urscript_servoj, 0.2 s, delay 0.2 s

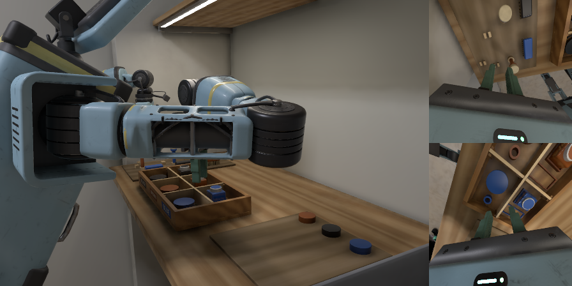R joints 115 46 -75 132 94 -100 -37, 378 -169 114, 0 0 -100, 84 54 0, 36. L joints 139 63 -99 105 -80 95 2, 491 354 154, 0 0 -100, -64 -77 0, 24. Torso joints 350. Base. Camera -85 -843 358, 59 78 -19, 79 -61 -4
servoj([2.0094, 0.7944, -1.3117, 2.3016, 1.6395, -1.7527, -0.6404]) # right
rq_move(172) # right
servoj([2.4239, 1.0993, -1.7239, 1.8345, -1.4026, 1.6592, 0.0420]) # left
rq_move(199) # left
set_torso([0.350])
set_base([0.000, 0.000, 0.0000])

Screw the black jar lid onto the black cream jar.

servoj([1.9753, 1.0206, -1.3127, 2.1676, 1.6002, -1.7301, -1.0313]) # right
servoj([2.4209, 1.0989, -1.7254, 1.8343, -1.4042, 1.6571, 0.0419]) # left
set_torso([0.352])
